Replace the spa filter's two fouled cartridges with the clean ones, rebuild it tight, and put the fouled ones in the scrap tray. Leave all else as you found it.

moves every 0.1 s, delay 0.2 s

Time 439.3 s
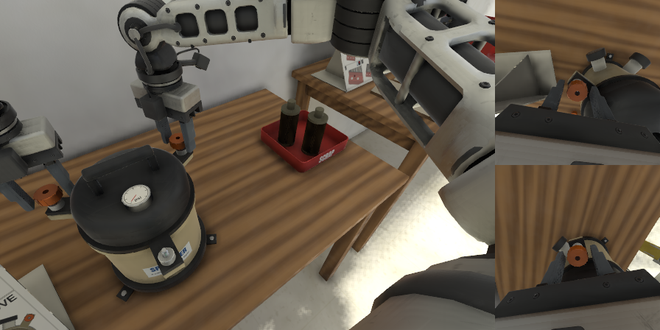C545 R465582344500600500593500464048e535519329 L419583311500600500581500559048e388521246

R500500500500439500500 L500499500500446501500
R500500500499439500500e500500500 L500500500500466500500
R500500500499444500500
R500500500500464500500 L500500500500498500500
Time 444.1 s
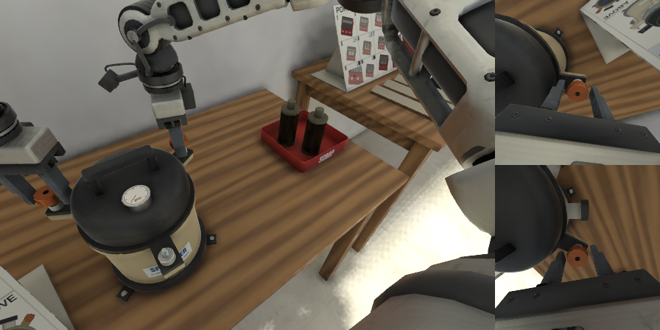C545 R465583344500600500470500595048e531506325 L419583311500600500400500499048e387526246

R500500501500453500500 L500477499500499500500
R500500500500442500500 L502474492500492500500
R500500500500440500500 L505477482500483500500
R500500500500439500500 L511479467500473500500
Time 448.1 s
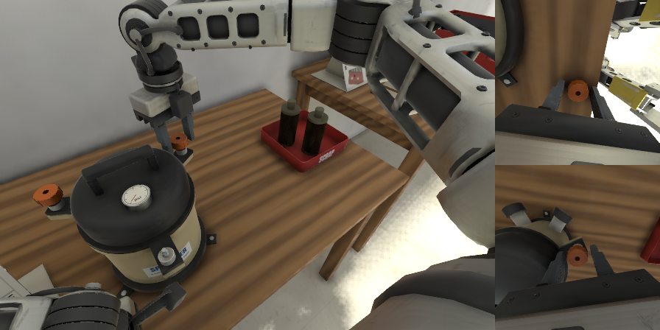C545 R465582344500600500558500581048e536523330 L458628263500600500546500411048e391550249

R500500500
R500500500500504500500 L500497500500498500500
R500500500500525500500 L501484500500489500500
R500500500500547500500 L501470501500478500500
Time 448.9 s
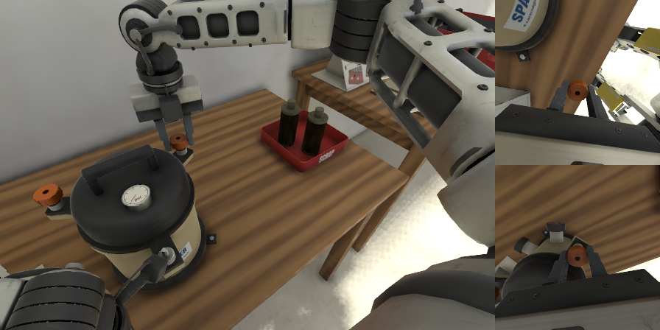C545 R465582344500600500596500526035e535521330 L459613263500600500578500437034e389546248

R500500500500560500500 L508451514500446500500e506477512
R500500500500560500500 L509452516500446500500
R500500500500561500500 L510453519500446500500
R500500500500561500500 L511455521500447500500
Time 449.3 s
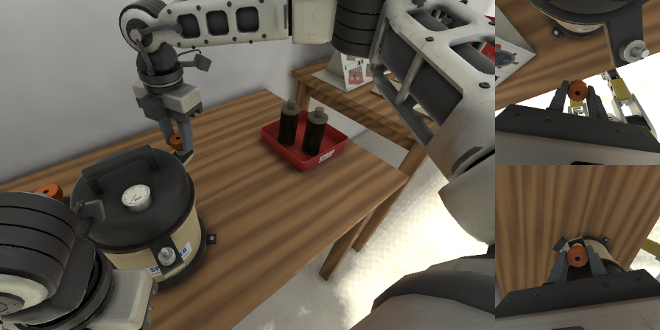C545 R465582344500600500581500442035e535519329 L461592268500600500599500511034e390538251

R500500500500561500500e498491498 L512461524500449500500
R500500500500561500500 L514470526500453500500
R500500500500561499500 L514485526500460500500
R500500500500560500500 L512499524501467500500
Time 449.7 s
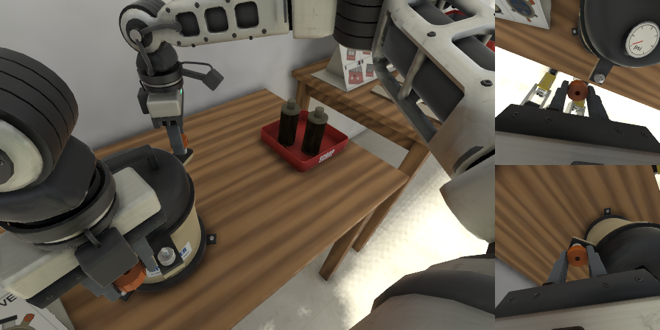C545 R465582344500600500505500400035e535517329 L466574278500600500564500577034e396527257

R500500500500560500500 L508511518501476500500
R500500500500561500500 L504516510501484500500
R500500500500561500500e497491497 L502512504500492500500
R500500500500561500500 L501505501500497500500
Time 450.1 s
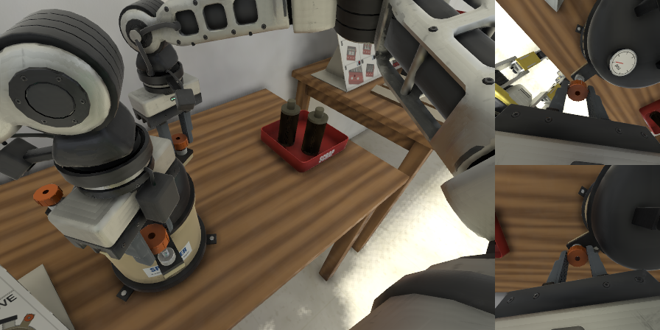C545 R465582344500600500426500433035e534515328 L471575286500600500525500597034e403524262

R500500500500561500500
R500500500500560500500
R500500500500560500500
R500500500500561500500e496490496
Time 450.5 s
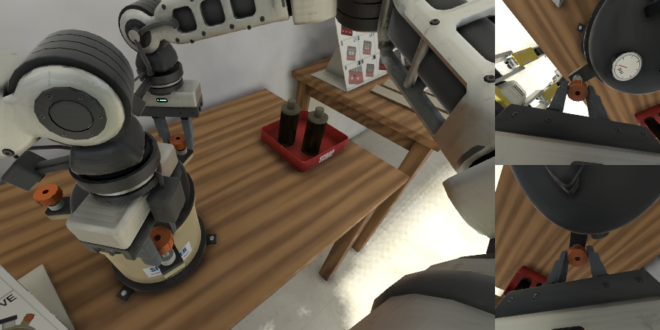C545 R465582344500600500400500505035e533511327 L471577287500600500520500598034e403526263

R500500500500561500500
R500500500500557500500
R500500500500536500500
R500500500500513500500
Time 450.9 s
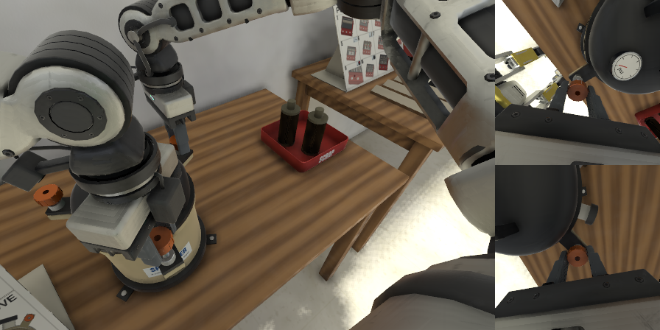C545 R465583344500600500450500587035e532508326 L471577287500600500520500598034e403526263

hold
hold
R500500500500500500500 L500505500
L500510500
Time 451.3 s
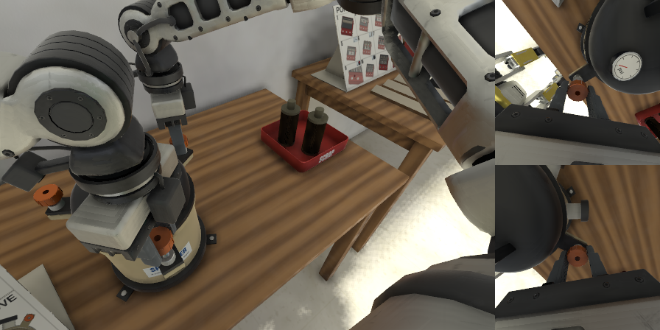C545 R465583344500600500470500595035e531506325 L471577287500600500520500598034e403526263

L500512500
L500511500
L500507500
Le499497499
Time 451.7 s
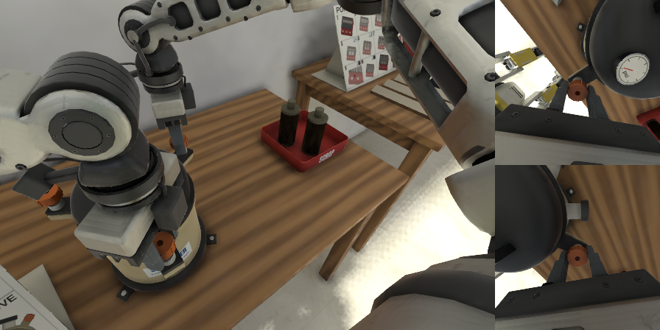C545 R465583344500600500470500595035e531506325 L471581287500600500520500598034e403528263

L500502500500500500500
hold
R500500500500500500513
hold
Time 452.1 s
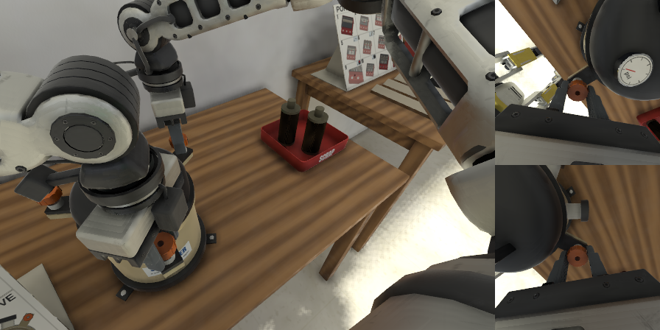C545 R465582344500600500470500595035e531506325 L471581287500600500520500598034e403527263

hold
hold
R500500500500496500500 L500502500500504500500
R500500500500476500500 L500502500500525500500
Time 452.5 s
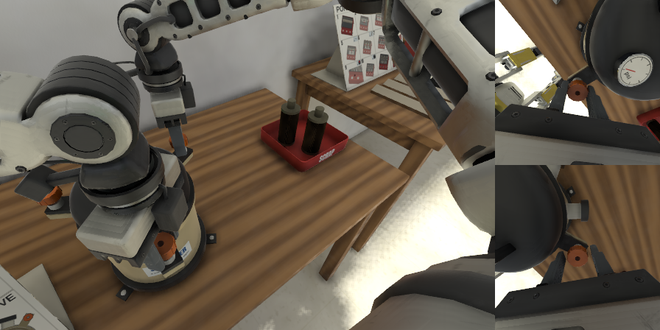C545 R465582344500600500470500595048e531506325 L471581287500600500520500598034e403527263

R500501500500455500500e502505503 L500502500500547500500
R500501501500445500500 L500502500500558500500
R500500501500443500500 L500502500500561500500
R501500501500442500500 L499502500500562500500
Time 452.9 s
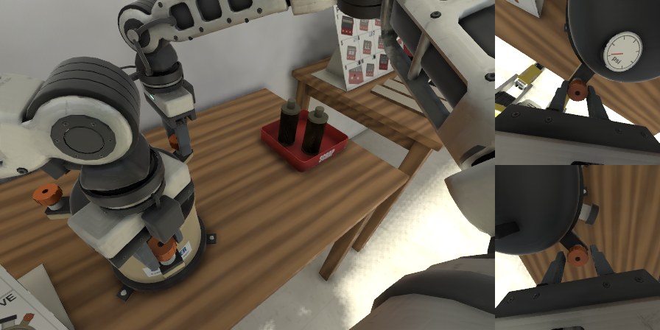C545 R465582344500600500432500573048e532508326 L471581287500600500561500579034e403528263

R500500500500442500500 L499502500500562500500
R500500500500442500500 L499502500499561500500
R500500500500442500500 L499502500499561500500e500501500
R500500500500442500500 L499502500500561500500
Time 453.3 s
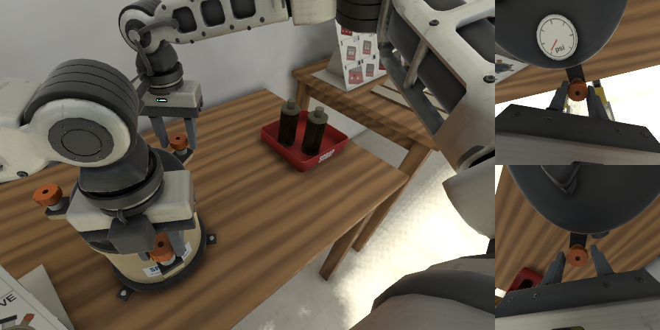C545 R465582344500600500400500497048e533511327 L471581287500600501600500502034e403530263

R500500500500442500500e501503501 L499502500500561500500
R500500500500442500500 L499502500499562500500
R500500500500442500500 L500502500500562500500
R500501500500443500500 L500502500500561500500
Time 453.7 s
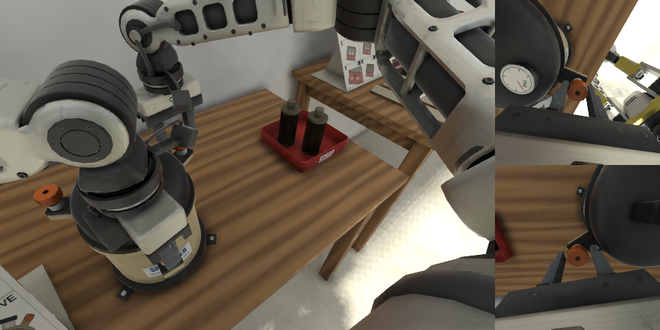C545 R465582344500600500437500423048e534514328 L471582287501600501565500424034e402530263

R500500501500443500500 L500502500500561500500
R500500500500442500500 L500502500500561500500e501499500
R500500500500442500500 L500502500500562501500
R500500500500442500500 L500502500500562501500
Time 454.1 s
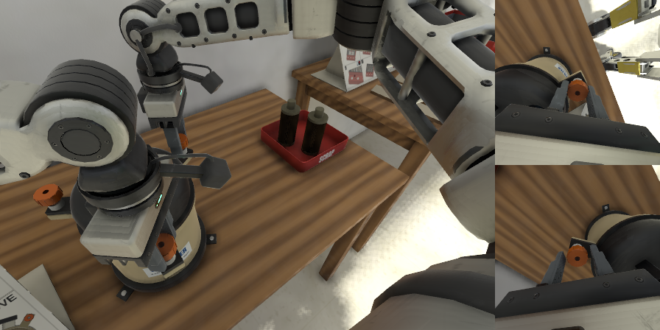C545 R465582344500600500516500401048e535517329 L471582287501600500481501402034e402532263

R500501500500442500500 L500502500500561500500
R500500500500442500500e500501500 L500502500500561500500
R500500500500442499500 L500502500500562500500
R499499500500442500500 L500502500500562500500
